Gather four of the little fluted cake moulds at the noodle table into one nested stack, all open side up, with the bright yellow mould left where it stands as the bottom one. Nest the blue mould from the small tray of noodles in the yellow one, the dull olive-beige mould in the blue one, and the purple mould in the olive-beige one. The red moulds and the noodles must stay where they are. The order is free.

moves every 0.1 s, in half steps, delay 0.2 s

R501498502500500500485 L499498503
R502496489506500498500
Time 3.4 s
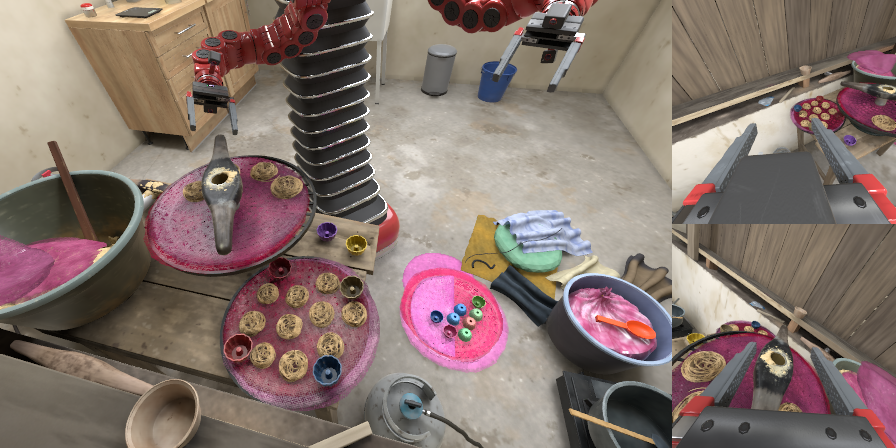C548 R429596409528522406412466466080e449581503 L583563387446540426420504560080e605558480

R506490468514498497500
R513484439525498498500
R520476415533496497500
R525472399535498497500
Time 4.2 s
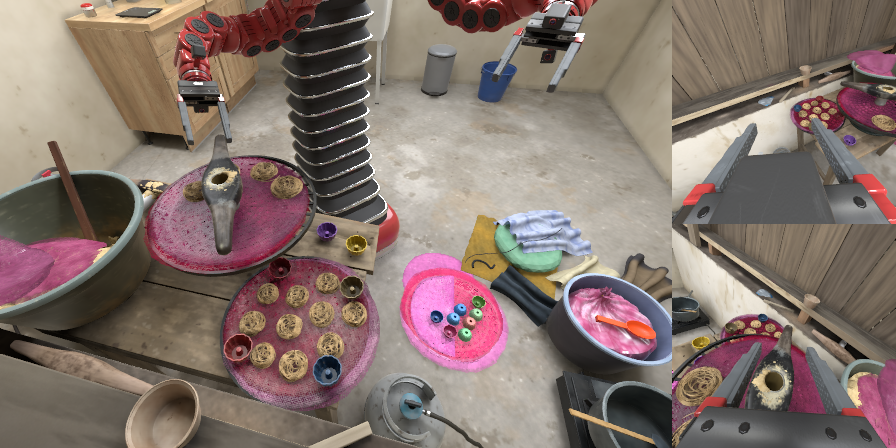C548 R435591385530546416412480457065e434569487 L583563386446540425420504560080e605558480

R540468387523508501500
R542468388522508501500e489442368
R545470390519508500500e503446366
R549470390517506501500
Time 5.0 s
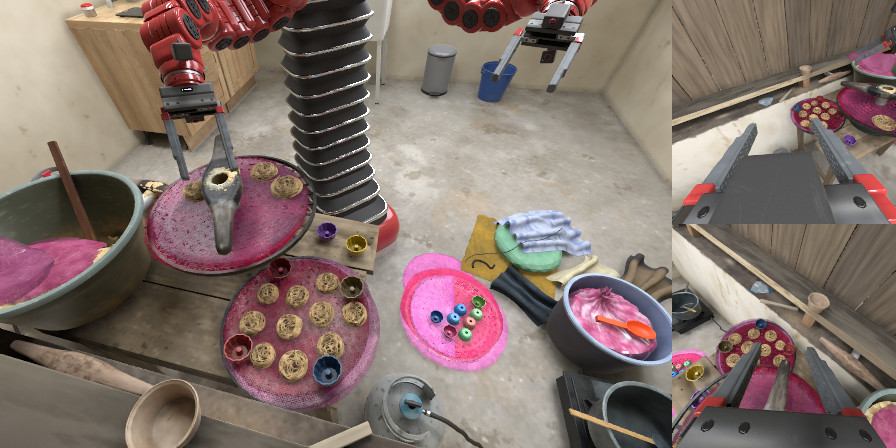C548 R450581346525565428410490459065e433551443 L583563386446540425420504560080e604557480

R572470400510506499500
R575470403510506499500
R578470406510506499500
R582470411509506497500
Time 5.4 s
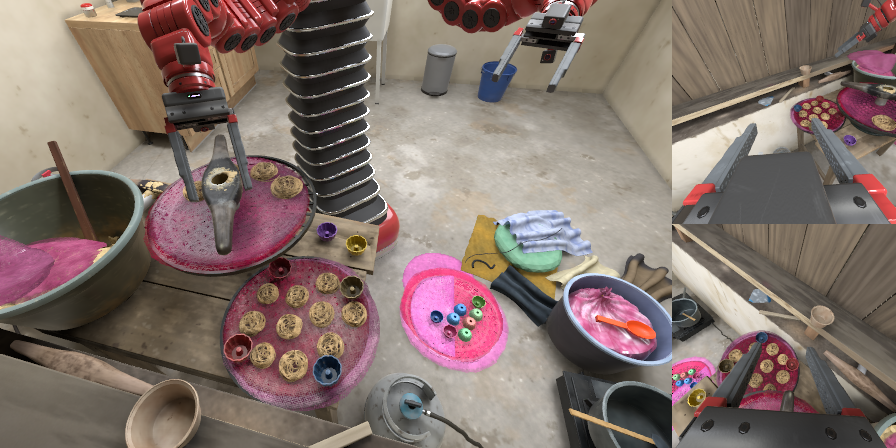C548 R464575325524569432408494461065e445545422 L583563386446540425420504560080e604558480

R588472415509504497500
R591472419509502495500
R594470422509502495500
R591474431507500496500
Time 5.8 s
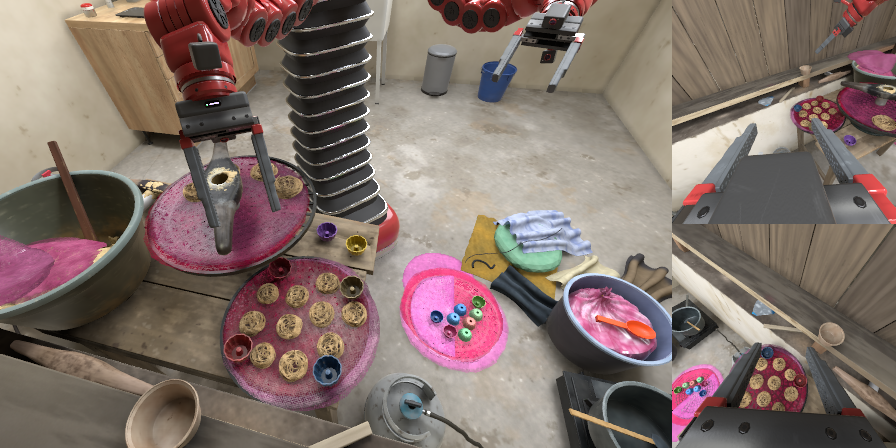C548 R477571312525572435407498463065e462535404 L583563386446540425420504560080e604558480

R581478445506500498500
R559484463504500501500
R536490481504500501500
hold
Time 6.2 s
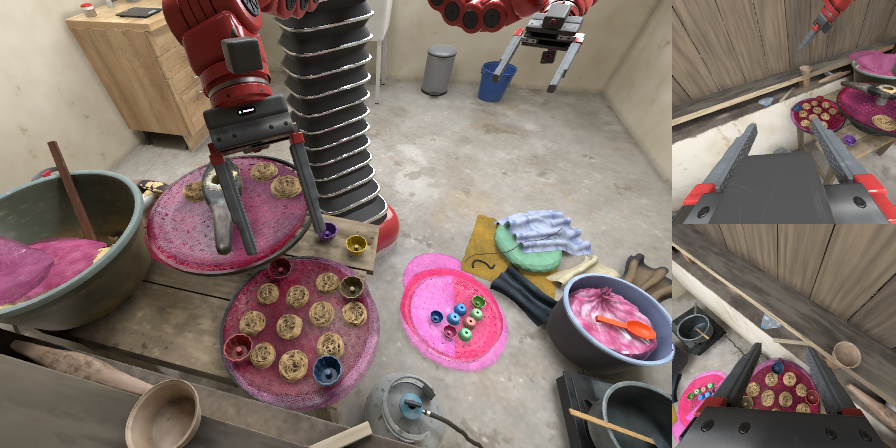C548 R492567300527574438407502463065e478523393 L583563386446540425420504560080e604558480

hold
R501496502
hold
hold
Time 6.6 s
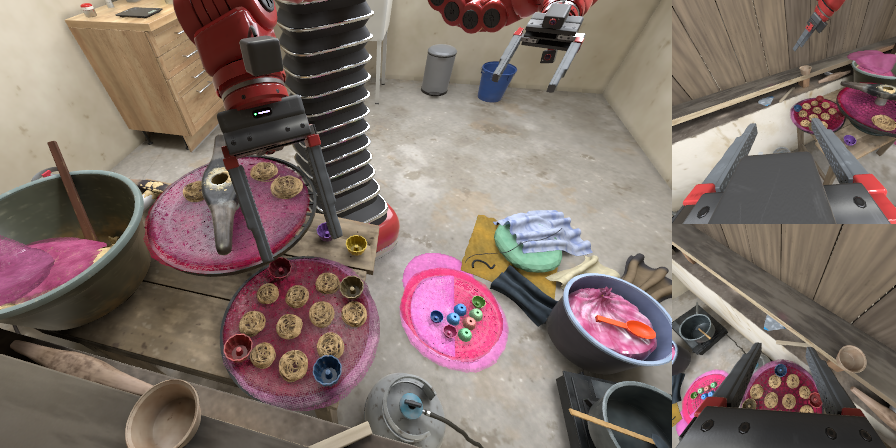C548 R493567299526575439407503463065e480521391 L583563387446540425420504560080e604558480

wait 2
R499494504
R500492506
R500492506
hold
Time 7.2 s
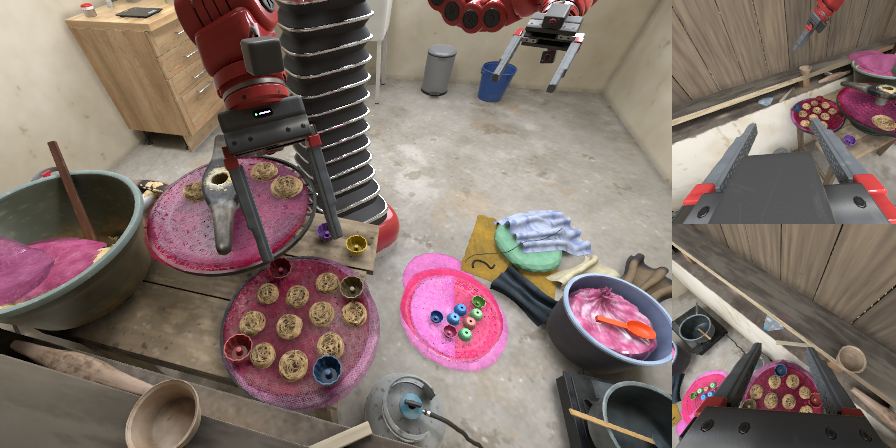C548 R493567299526575439407502463065e480521391 L583563386446540426420504560080e604558480

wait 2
R499498504
R499504504e501506497 L501504502e501506497
R499512504e501514497 L501512502e501514497
R501522502e503522497 L501522502e501524497
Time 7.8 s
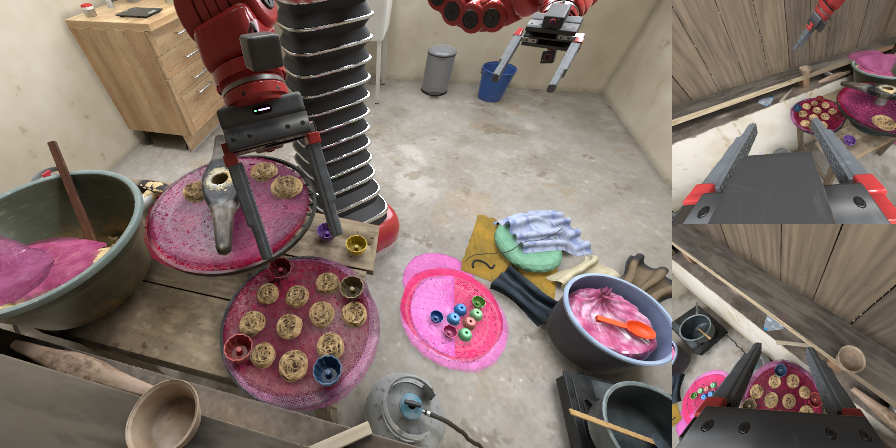C548 R493566300526574439407502463065e480521392 L583563386446540426420504560080e604558480

R501530502e503530497 L501528502e501532497
R501538502e503538497 L501538504e501542497
R499546504e503548497 L501546504e501550497
R499554504e504554499 L501556504e499556498
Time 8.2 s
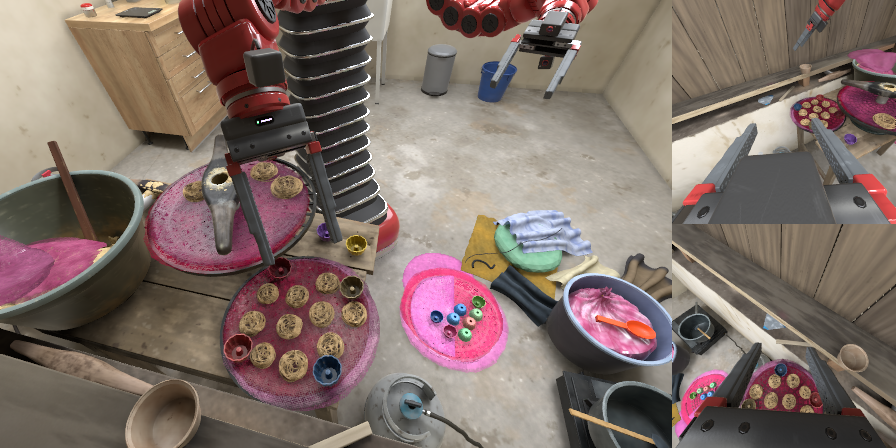C548 R493571300526575439407502463065e480526391 L583567386446540425420504560080e604563480

R501562504e504558499 L499562503e497560499
R501560502e503556497 L499562503e497558499
R501554502e503552497 L499556503e499554498
R499546503e501548497 L501550502e501550497
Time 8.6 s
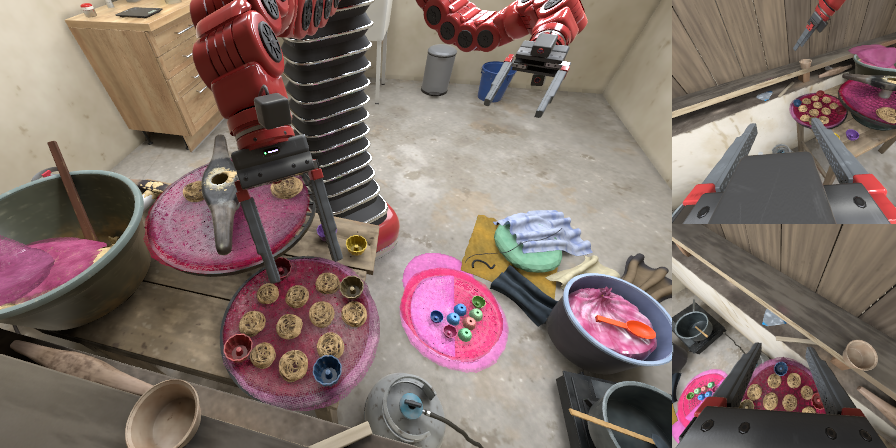C548 R493581300527575439407503463065e480537392 L583578387446540425420504560080e604573480

R499546503e503548497 L501548502e501550497
R499548503e503550497 L501548502e501552497
R501550502e503552497 L501550502e501554497
R501552502e503554497 L501552502e501554497
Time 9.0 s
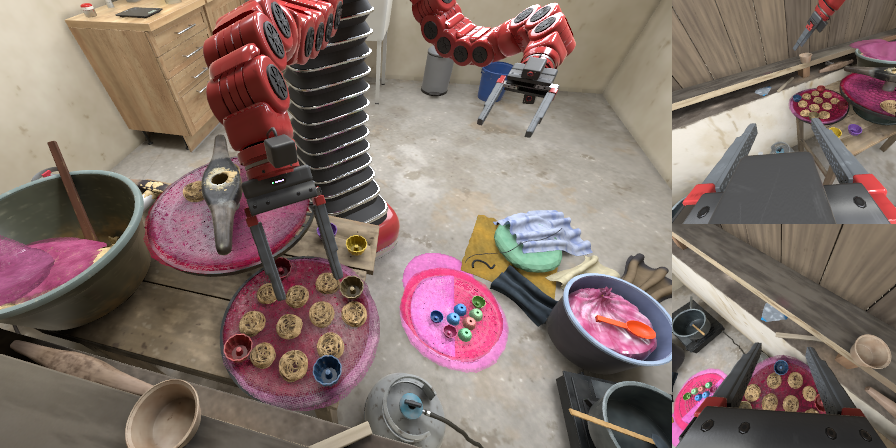C548 R493590300526574439407502463065e480546392 L583587386446540425420504560080e604582480

R501552502e504554499 L501554504e499554498
R499550504e504550499 L499550504e499552498
R499546504e504548499 L499548504e499550498
R499546504e503546497 L499546503e501548497
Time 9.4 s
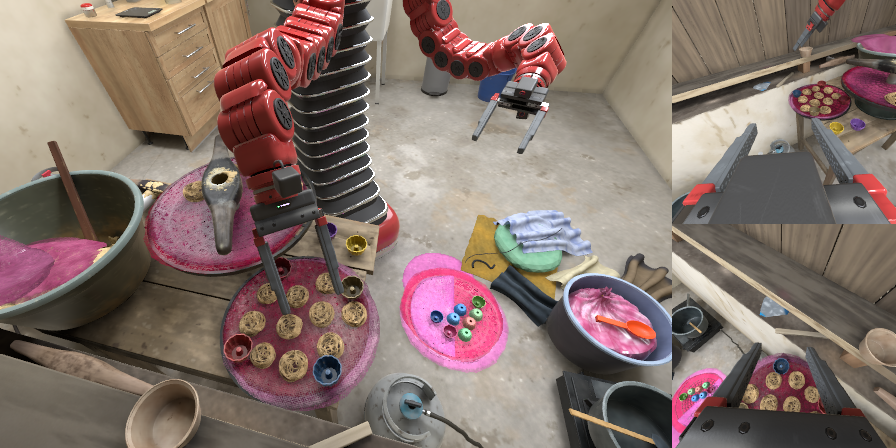C548 R493600300526574439407502463065e480555392 L583597386446540426420504560080e604592480

R501546502e503546497 L501546502e501548496
R501546502e503546497 L501546502e501550496
R501548502e503550497 L501550502e501552497
R501552502e503552497 L501554502e499554498
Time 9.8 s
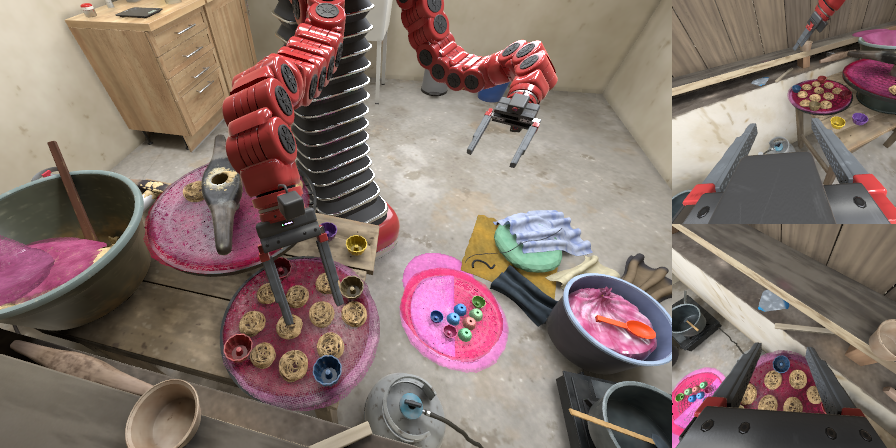C548 R493609300526575439407503463065e480564392 L583605387446540426420504560080e604600480

R501550502e503552497 L499552503e499552498
R501546502e503548497 L501548502e501550497
R499546503e502548499 L501548502e501550497
R499546503e502548499 L501546502e501550497
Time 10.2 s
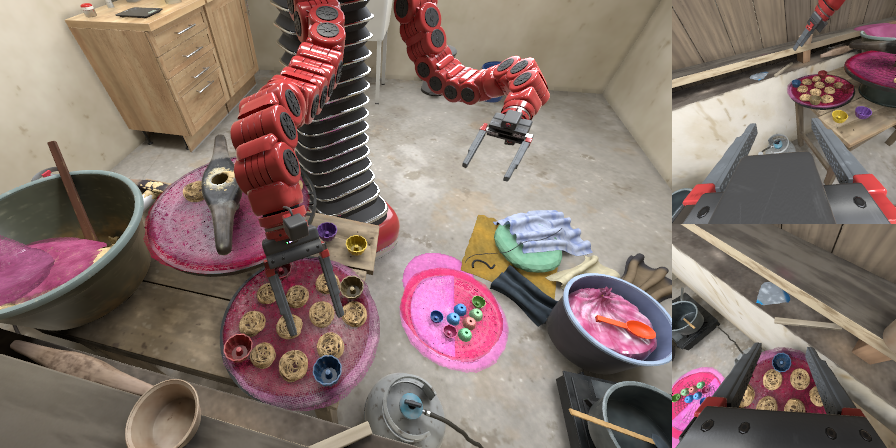C548 R493618300526575439407502463065e480573392 L583615387446540425420504560080e604609480

R499548503e504550499 L501548502e501552497
R501550502e504552499 L499550503e501554497
R501554502e504554499 L499554503e499556498
R501550504e504554499 L501552502e499554498
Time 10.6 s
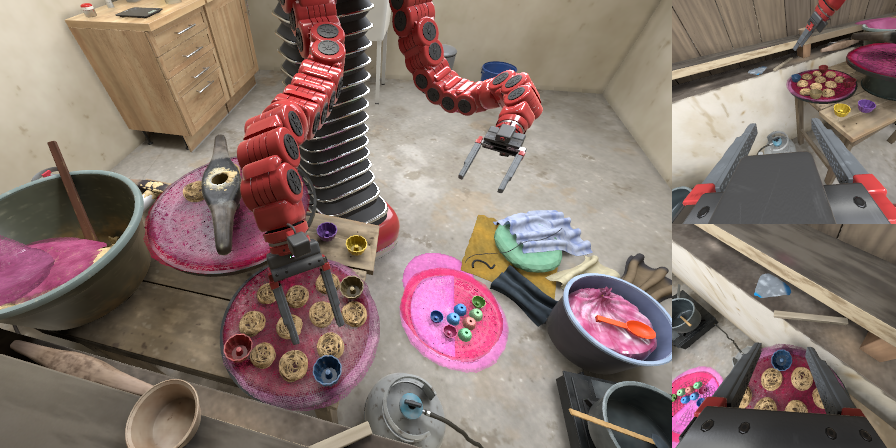C548 R492627300526574439407502463065e480582392 L583623386446540425420504560080e604618480

R501548502e502552499 L501550502e501552497
R501548502e501552497 L501550502e501552497
R501550502e503550497 L499550503e499554498
R499552503e502552499 L501552502e499554498
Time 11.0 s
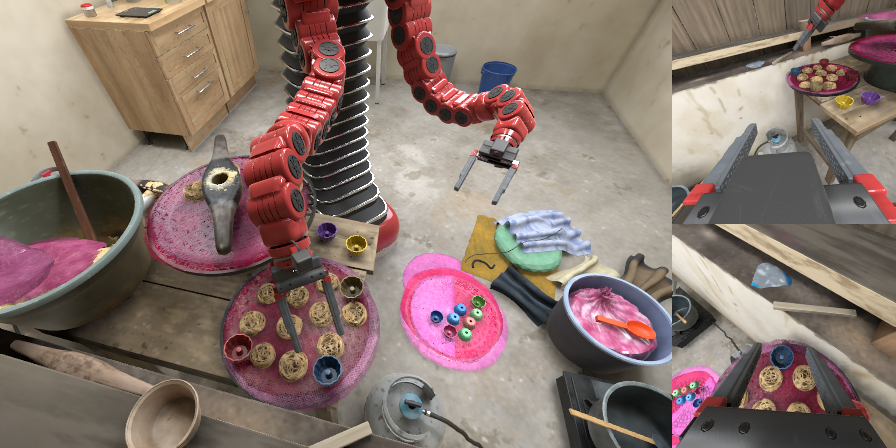C548 R493636300526574439407502463065e480591391 L583633386446540425420504560080e604628480

R499550503e502550499 L501550502e499554498
R501544502e502550499 L501546502e501550497
R501536502e503544497 L501538502e503546497
R501526502e503534497 L501528502e503536497
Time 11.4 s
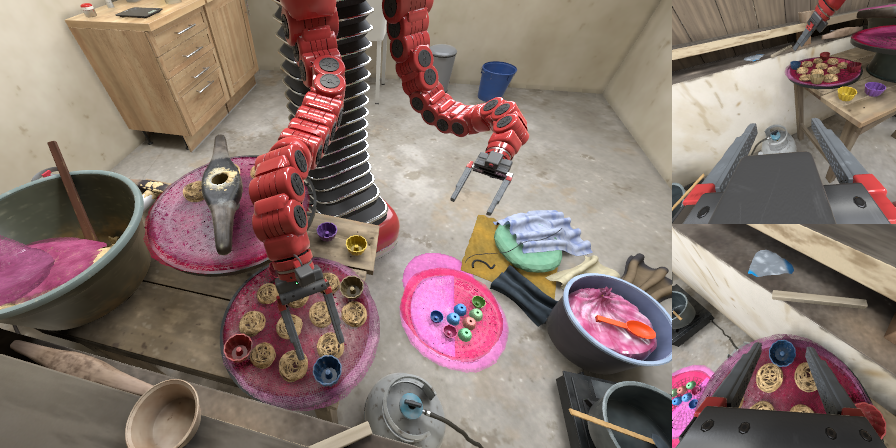C548 R493646300526574439407502463065e480600391 L583642386446540425420504560080e604637480

R499518503e504522499 L501518502e501524497
hold
R501502504
R501500504 L499500503
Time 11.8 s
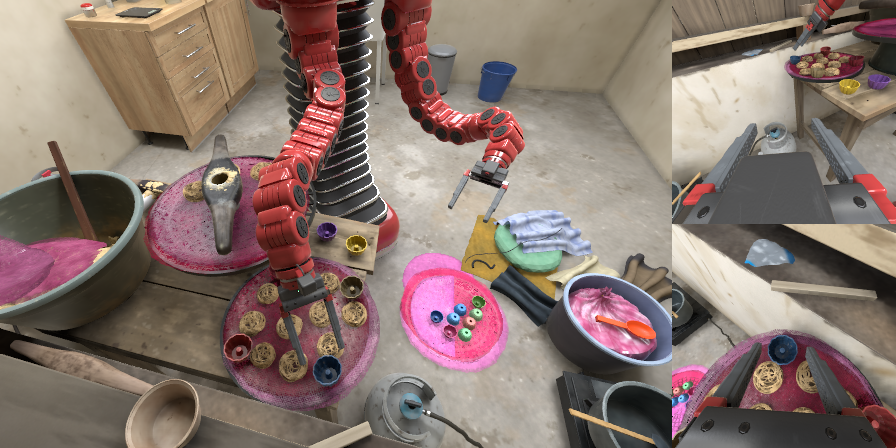C548 R493650300526574439407502463065e480605391 L583647386446540425420504560080e605642480

hold
hold
hold
R503514497
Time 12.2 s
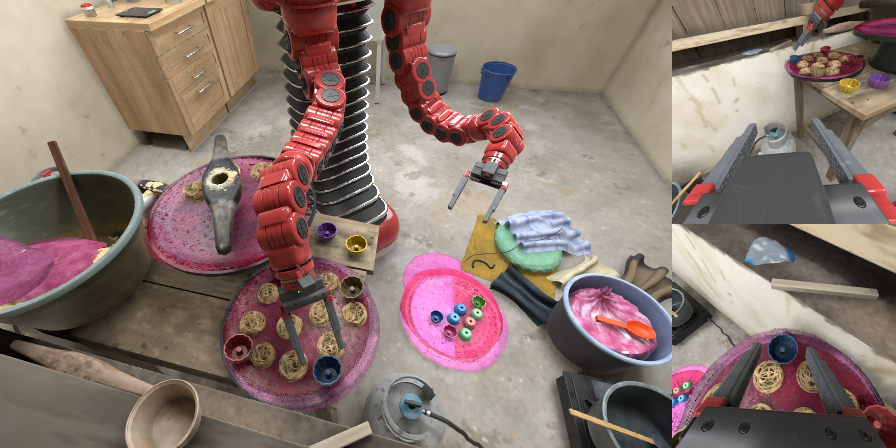C548 R493651300526574439407502463065e480605391 L583647387446540425420504560080e605642480

R507530489
R509542484
R507542483498500501500
R506544487
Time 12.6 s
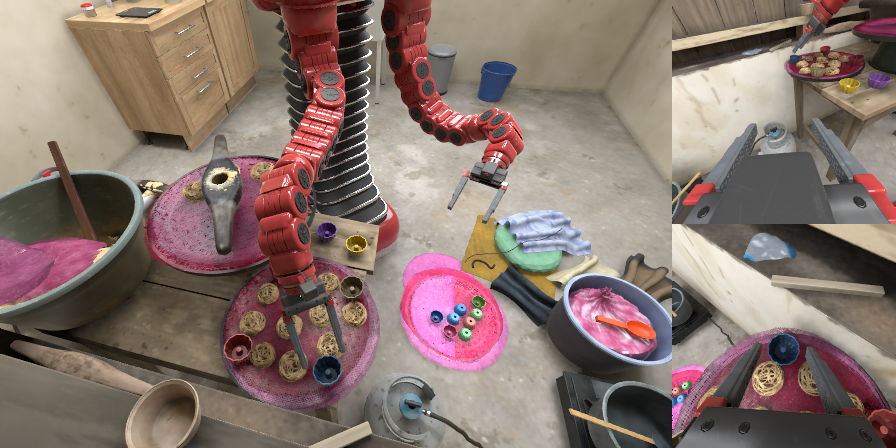C548 R494655298527574439407503463065e481605390 L583647387446540425420504560080e604642480

R504536488
R506526492
R503510495
R503504501
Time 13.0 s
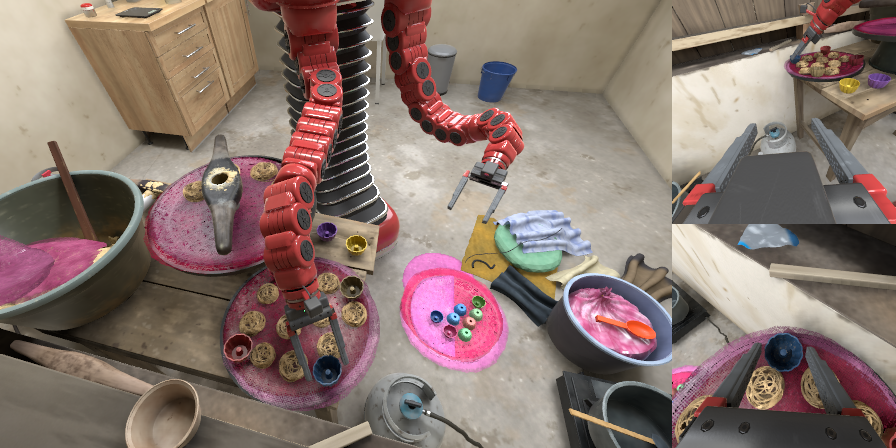C548 R495662295527574438407502463065e482604387 L583647387446540425420504560080e605642480

hold
hold
R499498503499500498497
L501498502
hold
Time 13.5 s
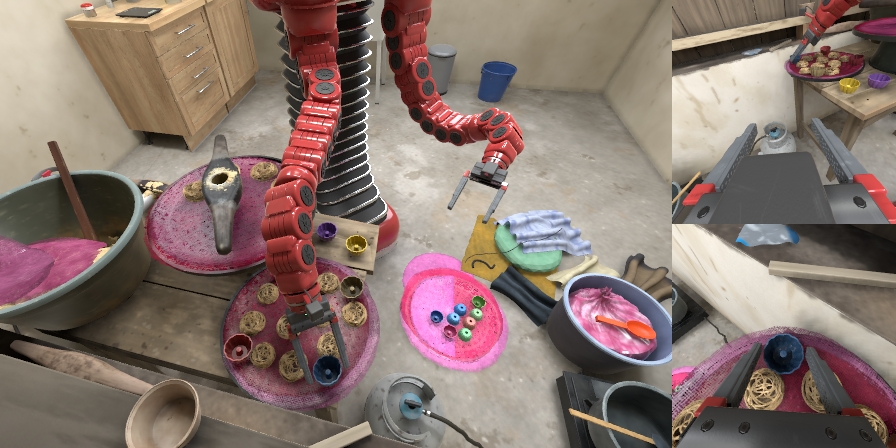C548 R495663295527574438407503463063e482604387 L583647387446540426420504560080e605642480

R501496504500500500497
hold
R501496504500500500497
hold
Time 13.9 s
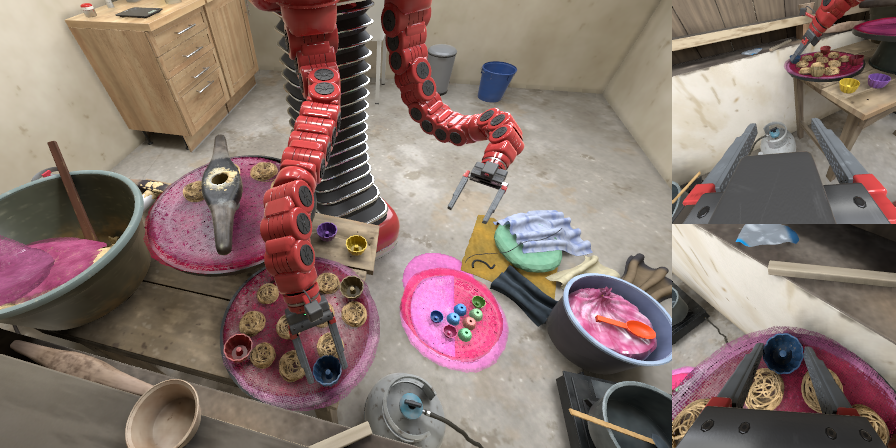C548 R495663295527574439407503463059e481604387 L583647387446540426420504560080e605642480

R499498503498500501497
hold
R499498503500500500497
R501496502500500500497
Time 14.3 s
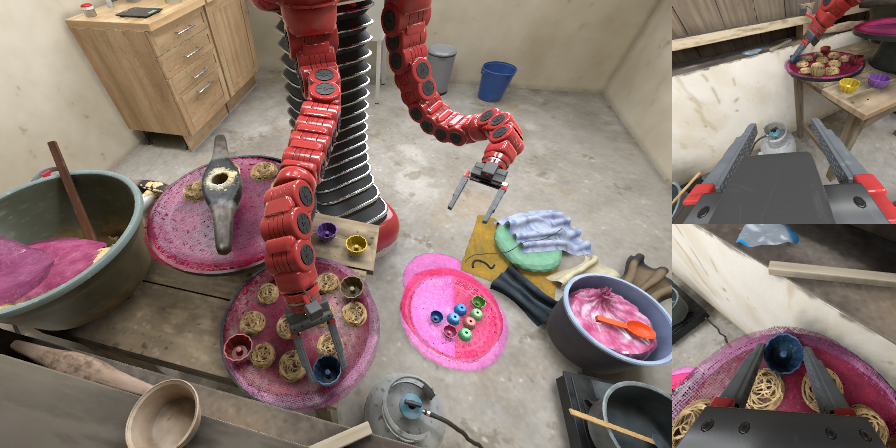C548 R495663295527574438407502462055e481605387 L583647387446540425420504560080e605642480

R501494502500500500497
R501496504500500500497
R499496503500500500497
R499498503500500500497
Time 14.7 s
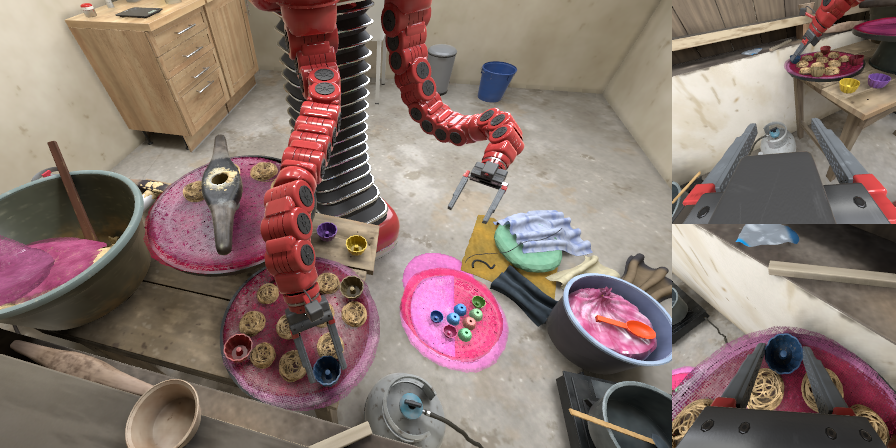C548 R495663295527574438407503462053e482605387 L583648387446540425420504560080e605642480

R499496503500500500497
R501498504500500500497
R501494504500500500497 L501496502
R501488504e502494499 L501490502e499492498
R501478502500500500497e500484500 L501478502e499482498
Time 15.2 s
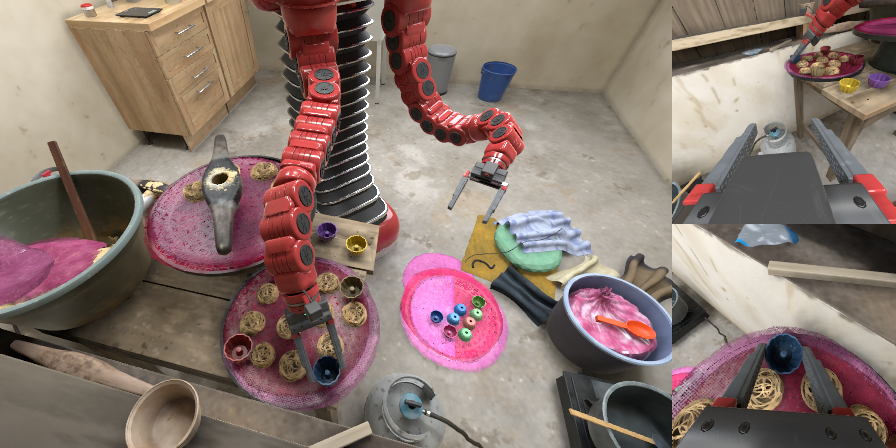C548 R495663295527574438407503462053e481604387 L583647387446540425420504560080e605642480

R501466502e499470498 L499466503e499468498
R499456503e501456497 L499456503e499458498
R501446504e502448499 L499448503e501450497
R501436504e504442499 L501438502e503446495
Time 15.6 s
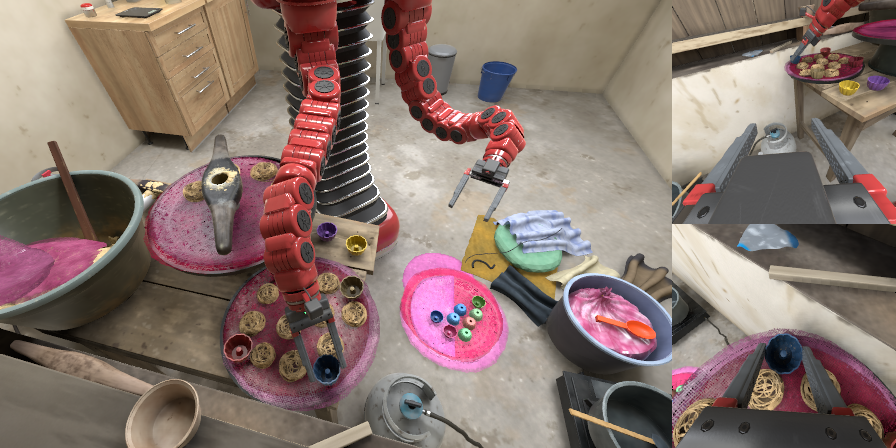C548 R495659295527574439407503463053e481600387 L583644387446540425420504560080e605638480

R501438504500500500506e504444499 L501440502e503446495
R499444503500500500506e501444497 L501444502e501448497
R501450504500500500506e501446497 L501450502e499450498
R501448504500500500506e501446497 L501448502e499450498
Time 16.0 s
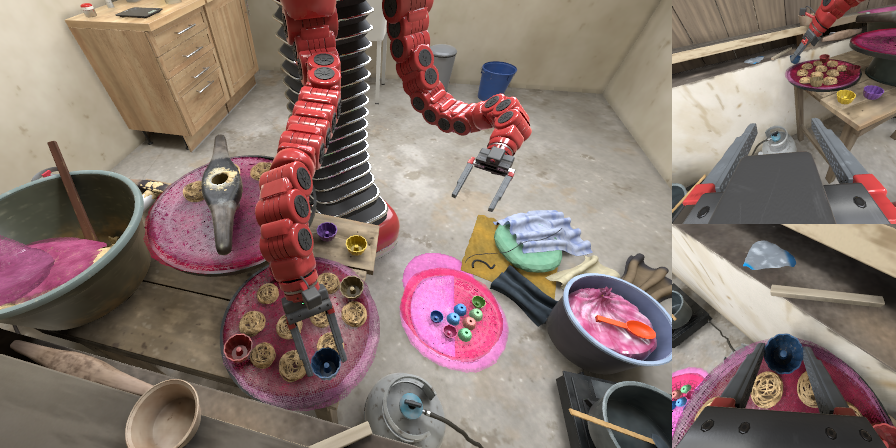C548 R495649295527574438407502463055e481591387 L583634387446540425420504560080e605629479

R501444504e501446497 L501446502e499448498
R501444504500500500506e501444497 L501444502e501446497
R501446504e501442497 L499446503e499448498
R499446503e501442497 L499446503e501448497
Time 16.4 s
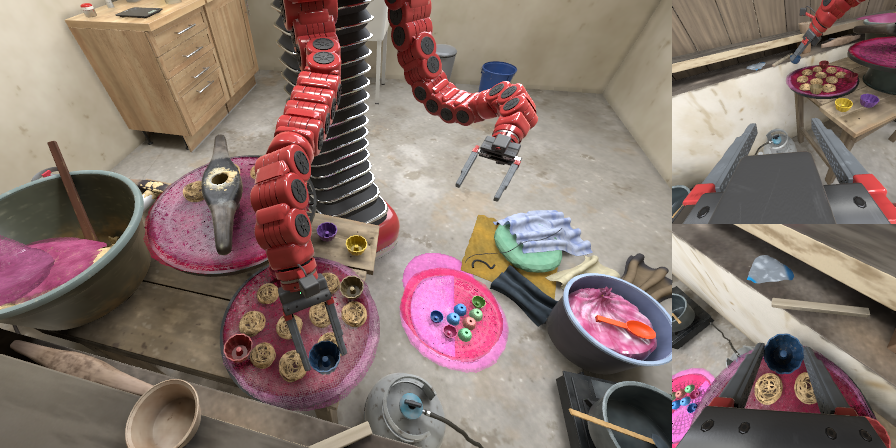C548 R495641295527574438407502463056e482583387 L583625386446540425420504560080e605620479

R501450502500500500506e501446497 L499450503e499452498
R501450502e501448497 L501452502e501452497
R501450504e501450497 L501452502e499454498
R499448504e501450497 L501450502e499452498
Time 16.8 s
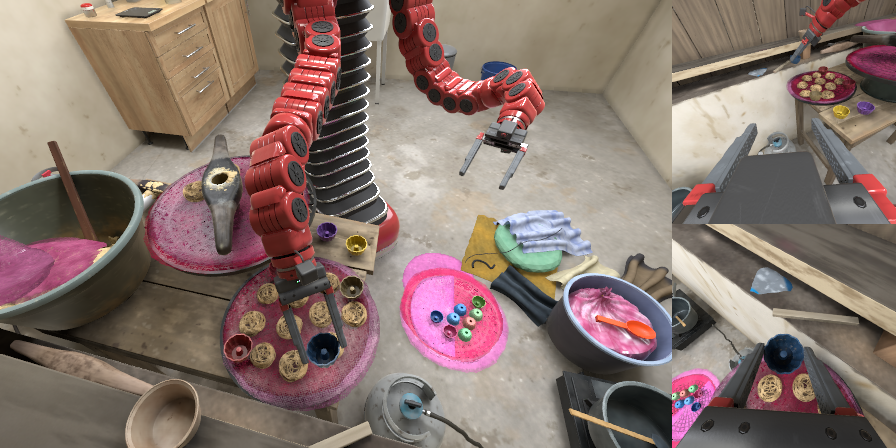C548 R495632295527574438407502463057e482574387 L583617386446540426420504560080e605611479

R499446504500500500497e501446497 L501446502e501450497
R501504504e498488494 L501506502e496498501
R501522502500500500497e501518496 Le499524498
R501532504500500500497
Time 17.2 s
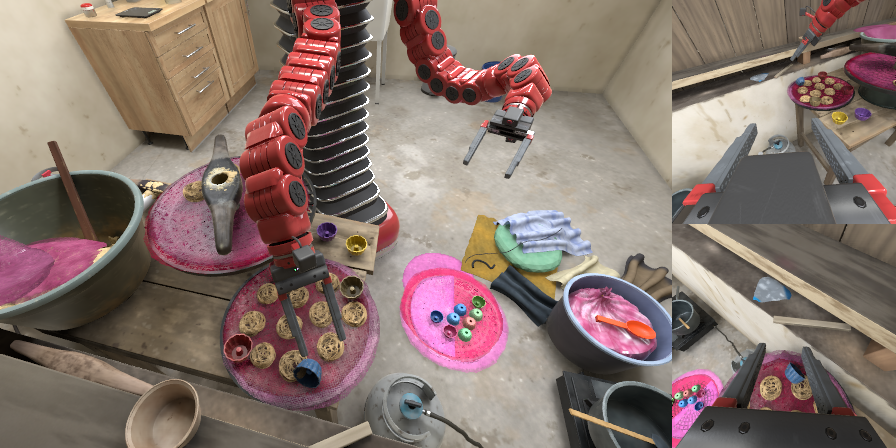C548 R495624295527574438407502463051e482566387 L583608386446540425420504560080e605604479

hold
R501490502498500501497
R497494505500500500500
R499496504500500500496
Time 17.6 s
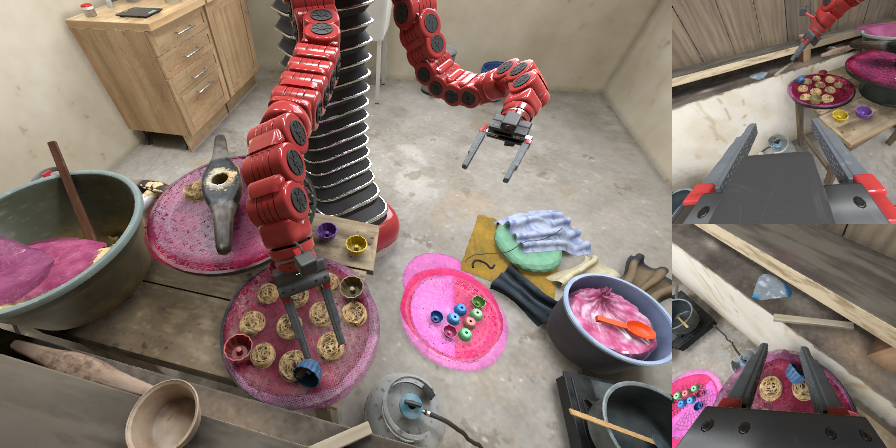C548 R495628295527574438407502463044e482571387 L583613386446540425420504560080e605608479

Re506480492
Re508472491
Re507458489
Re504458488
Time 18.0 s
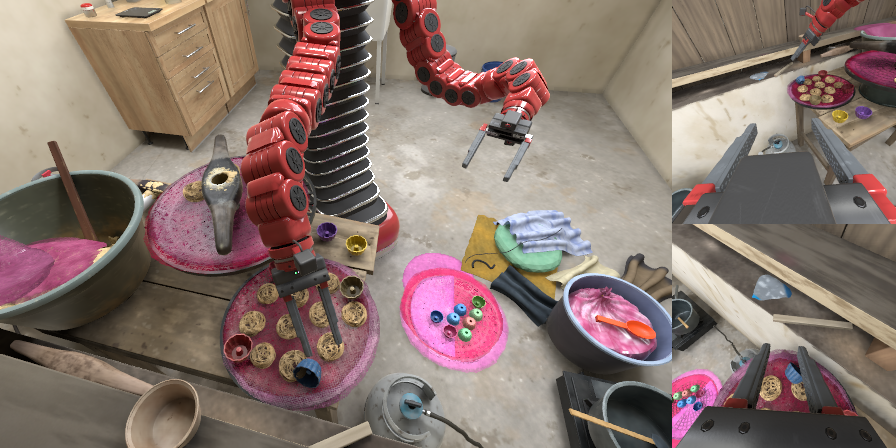C548 R495628295527574438407502463040e482569387 L583613386446540425420504560080e605608479

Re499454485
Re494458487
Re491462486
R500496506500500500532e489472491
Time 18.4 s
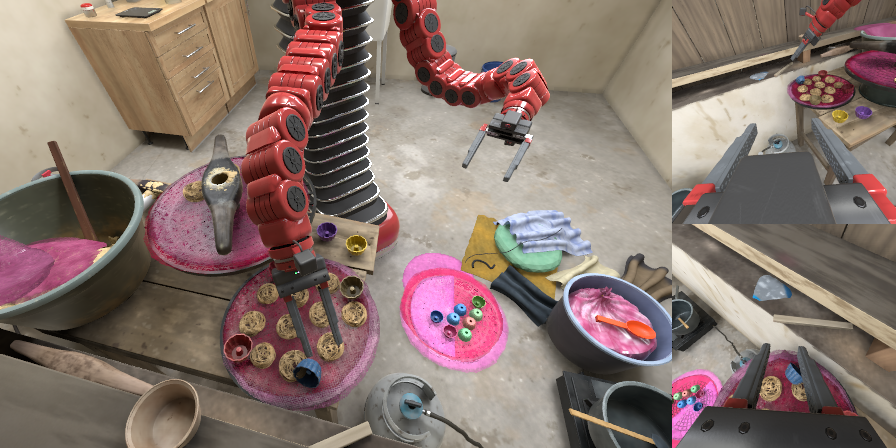C548 R495628295527574438407502462040e482562385 L583613386446540425420504560080e605608479

R498492501496502499500e492478494 Le501500497
R498484494486506496500
R496480489477510493500
R496472482468514492500
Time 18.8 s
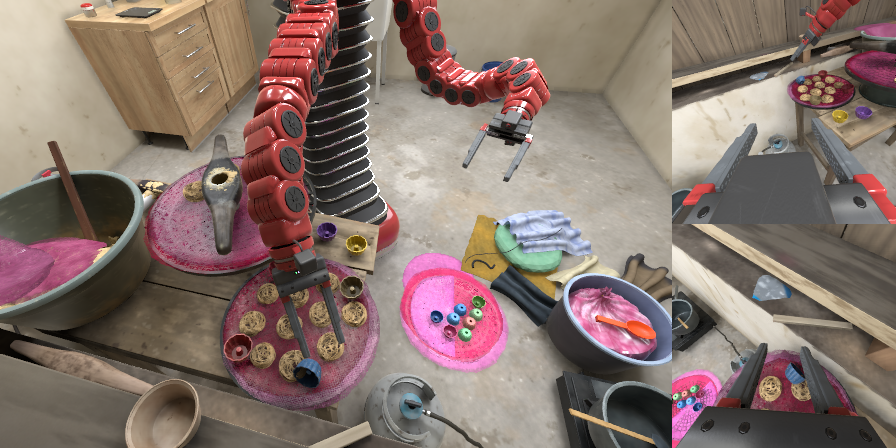C548 R495627295527573437407502463062e481557384 L583613386446540425420504560080e605608480

R492470482463518491500
R489472485461520492500
R485464486466526494500
R483460487476534498500
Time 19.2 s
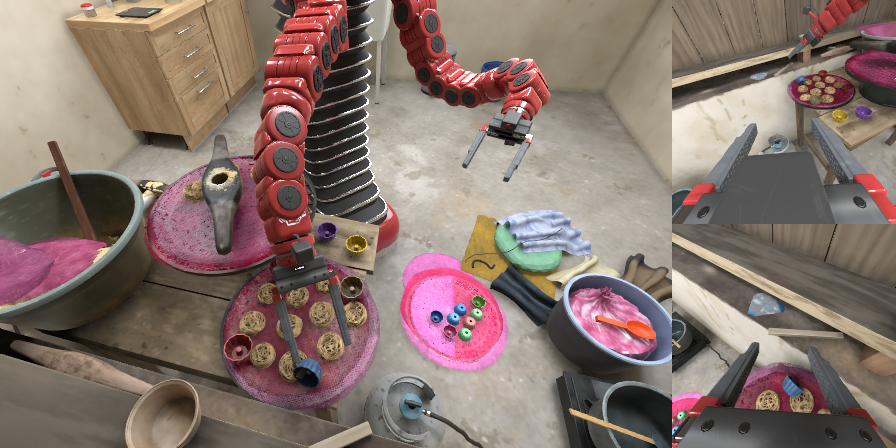C548 R494624291525559423404501470072e486562390 L583613386446540426420504560080e605608479

R482460491489542499500
R480464496496546501500
R482468504500548500500 L499498503
R482464510498548501500 L499498503
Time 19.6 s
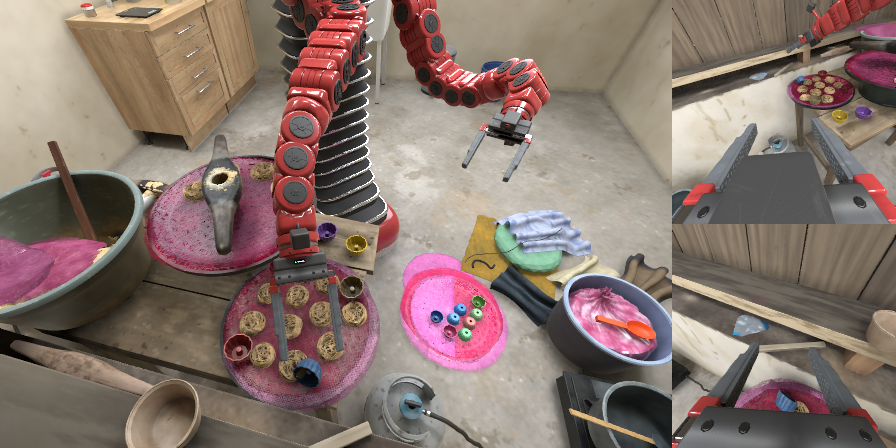C548 R490618289509548413400501490072e494563394 L583613386446540426420504560080e605608479

R488472515504540499500
R492476513510530499500
R487478513515520499500e492428471
R484480514518516498500e494442475
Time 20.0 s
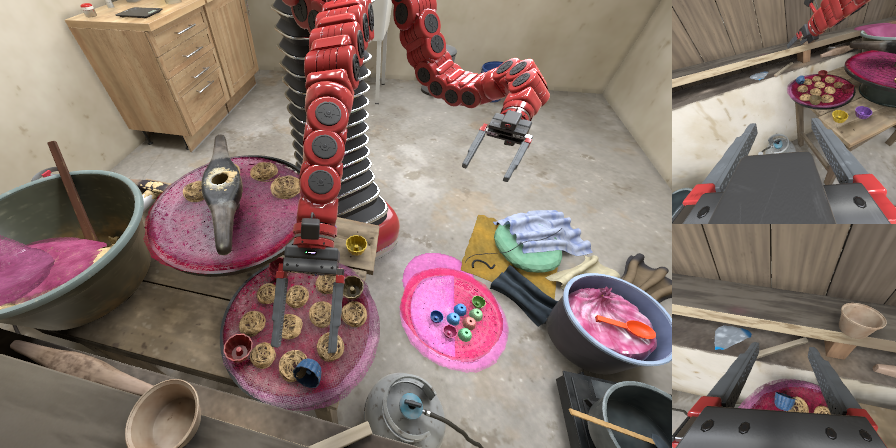C548 R488614291487549414401501515072e500553392 L583613386446540425420504560080e605608479

R482484517520514497500e501460485
R493486517523514492500e511474488
R498488520525512492500e508472487 L501498502
R503492522525512492500e508470485
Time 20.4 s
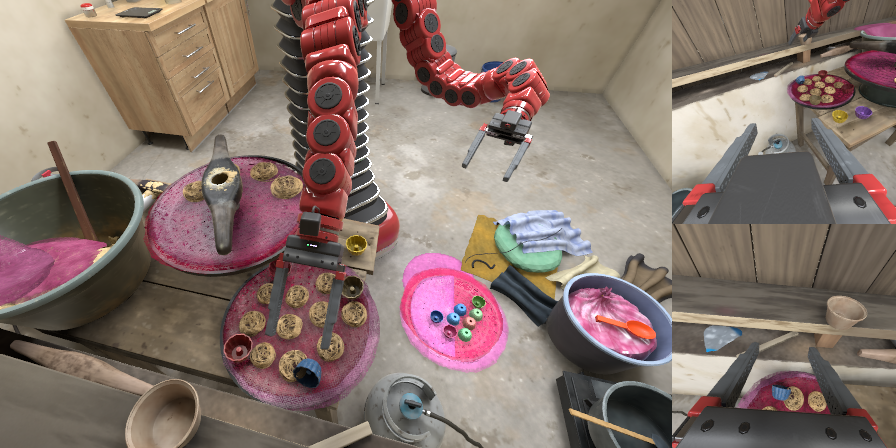C548 R485611292479558421403500525072e499545389 L583613386446540425420504560080e605608479

R501490521523512492500e502470480
R498492520519510494500e500482481
R496494514513506496500
R501494508
